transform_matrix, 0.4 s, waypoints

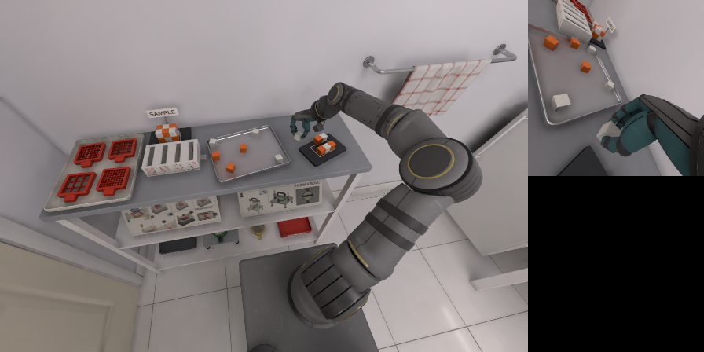R 543 -79 83, 0 0 -100, 81 59 0, 18, tips 13 23 104, 18 53 105, 3 54 105. Base. Camera 12 145 595, 58 -11 -81, -18 -98 0
matrix: -0.591 0.806 -0.002 0.543 0.806 0.591 0.001 -0.079 0.002 -0.001 -1.000 0.083; gripper: 0.018; thumb: 0.013 0.023 0.104; index: 0.018 0.053 0.105; middle: 0.003 0.054 0.105
base: 0.000 0.000 0.000

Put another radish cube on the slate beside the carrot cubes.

matrix: -0.398 0.917 -0.005 0.546 0.917 0.398 -0.002 -0.141 0.000 -0.005 -1.000 0.069; gripper: 0.004; thumb: 0.014 0.034 0.101; index: 0.017 0.045 0.103; middle: 0.003 0.049 0.104
